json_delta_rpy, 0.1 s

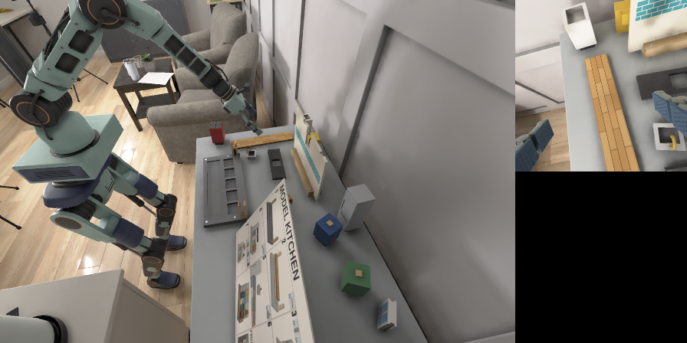R 644 209 104, 56 9 -82, 14 -99 -1, 138. Base. Camera 641 -626 698, -1 68 -73, 100 -4 -5

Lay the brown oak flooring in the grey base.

{"arm": {"position": {"x": 1.0, "y": -0.8, "z": -9.9}, "grip": 0.71}}
